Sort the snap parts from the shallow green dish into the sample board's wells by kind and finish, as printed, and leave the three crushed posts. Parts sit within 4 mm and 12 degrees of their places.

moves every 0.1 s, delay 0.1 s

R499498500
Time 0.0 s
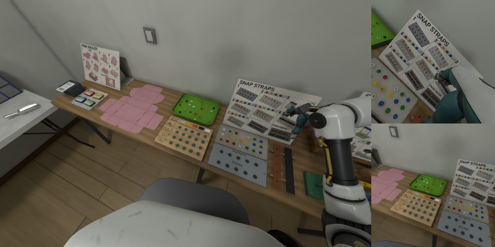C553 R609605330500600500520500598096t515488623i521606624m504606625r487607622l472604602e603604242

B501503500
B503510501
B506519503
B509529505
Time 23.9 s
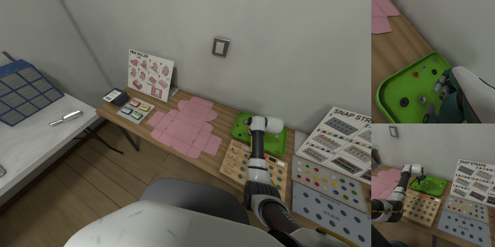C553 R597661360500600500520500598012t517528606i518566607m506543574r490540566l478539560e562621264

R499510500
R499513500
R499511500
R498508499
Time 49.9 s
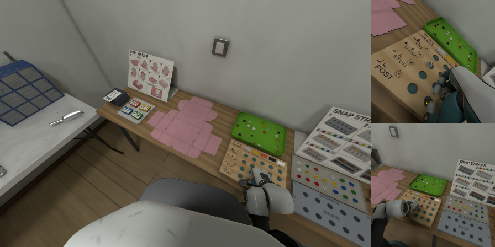C553 R579664289500600500535499594009t518529607i518563608m507544567r490541560l478541554e549621189

R491497535500481500500m500500505l500500502
R491499535500481500500l500500502
R492501531500483500500m500500502r500500502
R493503525500486501500
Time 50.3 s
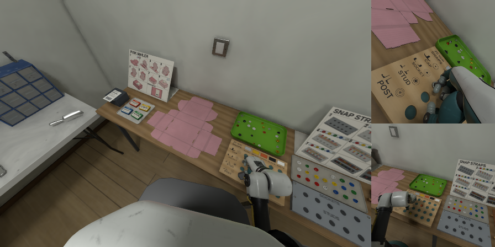C553 R575663302500600500510500599009t518529607i518565608m507543573r490540565l478541557e551626201

R495508516500492501500l500499501
R497511507500497500500
R498508502
Rl501500501
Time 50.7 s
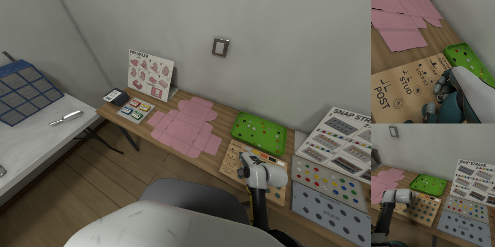C553 R574667308500600500500500600009t518529607i518565608m507543574r490540566l478540559e552629209

Rl501500501
hold
Rl500499500
R500499500
R502499500
R504499499
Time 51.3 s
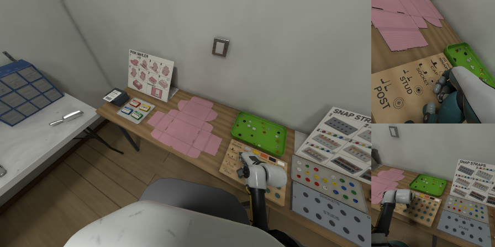C553 R574667308500600500500500600009t518529607i518565608m507543574r490540566l478539559e552629209

R504499499
R504499499
R503499500
hold
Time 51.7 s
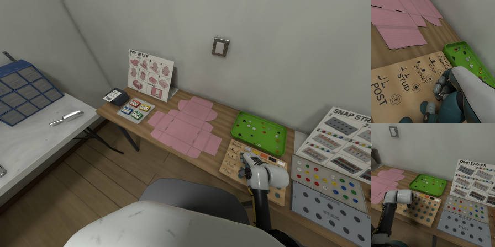C553 R576667307500600500500500600009t518529607i518565608m507543574r490540566l478539559e555628208

hold
R499495501
R499490501
R499488501
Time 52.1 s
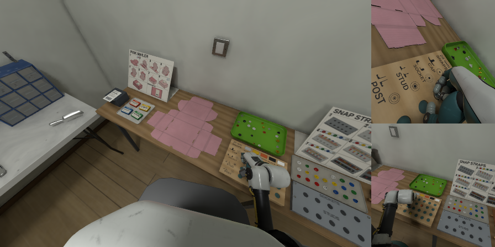C553 R576667307500600500500500600009t518529607i518565608m507543574r490540566l478539559e556628207

hold
hold
hold
R502496506500501500500
